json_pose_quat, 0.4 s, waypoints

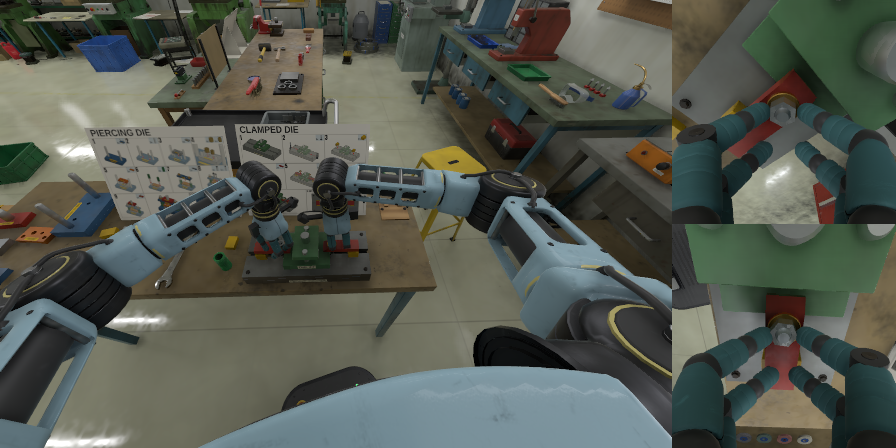R 457 -129 103, -1 -8 -100, 98 -19 0, 17, tips 19 -16 131, 19 17 131, -19 12 129, -19 -12 129. L 486 43 102, -4 7 -100, -84 -54 0, 20, tips 18 18 131, 19 -18 131, -19 -18 131, -19 18 131. Base. Camera 126 -23 623, 59 -17 -79, -28 -96 0
{"right": {"position": [0.457, -0.129, 0.103], "rotation": [0.025, 0.771, 0.636, -0.029], "gripper": 0.017, "thumb": [0.019, -0.016, 0.131], "index": [0.019, 0.017, 0.131], "middle": [-0.019, 0.012, 0.129], "ring": [-0.019, -0.012, 0.129]}, "left": {"position": [0.486, 0.043, 0.102], "rotation": [0.020, -0.877, 0.479, 0.036], "gripper": 0.020, "thumb": [0.018, 0.018, 0.131], "index": [0.019, -0.018, 0.131], "middle": [-0.019, -0.018, 0.131], "ring": [-0.019, 0.018, 0.131]}, "base": [0.000, 0.000, 0.000]}

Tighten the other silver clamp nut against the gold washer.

{"right": {"position": [0.442, -0.115, 0.103], "rotation": [0.006, 0.989, 0.141, -0.040], "gripper": 0.016, "index": [0.019, 0.018, 0.131], "middle": [-0.019, 0.011, 0.130], "ring": [-0.019, -0.013, 0.129]}, "left": {"position": [0.486, 0.044, 0.101], "rotation": [0.020, -0.881, 0.471, 0.037], "gripper": 0.001, "thumb": [0.018, 0.013, 0.129], "index": [0.019, -0.010, 0.128], "middle": [-0.019, -0.010, 0.128], "ring": [-0.019, 0.010, 0.128]}}
